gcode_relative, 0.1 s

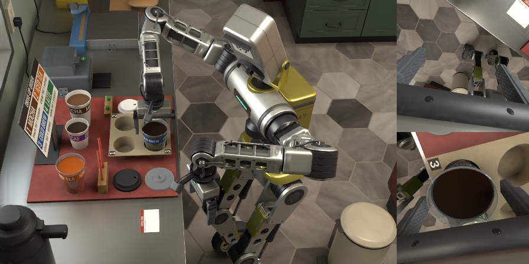R 368 -137 123, 1 0 -100, 94 -34 1, 110. L 394 314 251, 0 0 -100, 0 -100 0, 110. Base. Camera 813 1167 1461, -30 -65 -70, -92 40 3

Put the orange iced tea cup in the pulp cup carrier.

T1 G91 G1 X0.0 Y0.1 Z8.0
